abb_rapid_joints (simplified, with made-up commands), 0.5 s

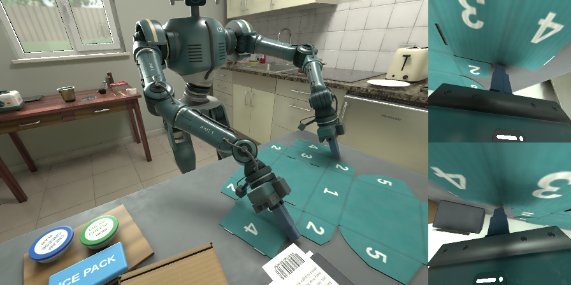R joints 63 14 -83 42 27 -30 32, 743 -161 819, 79 3 -61, -30 89 -35, 0. L joints 76 32 -102 73 58 -58 74, 613 232 815, 40 14 -90, -32 95 0, 0. Torso joints 412. Base. Camera 903 -443 1203, -76 44 -47, 52 85 -4
T_ROB_R: MoveAbsJ [63.1,14.3,-82.8,41.7,26.8,-29.8,32.2], v10, fine, tool0;
T_ROB_R: g_MoveTo 0.0;
T_ROB_L: MoveAbsJ [76.3,32.5,-102.4,73.3,57.6,-58.3,74.3], v10, fine, tool0;
T_ROB_L: g_MoveTo 0.0;
Set_torso [411.8];
Set_base [0.0,0.0,0.0];

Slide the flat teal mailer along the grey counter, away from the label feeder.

T_ROB_R: MoveAbsJ [62.3,14.4,-82.6,41.8,25.5,-29.4,33.2], v10, fine, tool0;
T_ROB_R: g_MoveTo 1.0;
T_ROB_L: MoveAbsJ [76.0,32.5,-102.5,73.9,57.1,-58.5,74.9], v10, fine, tool0;
Set_base [-0.1,0.1,0.0];
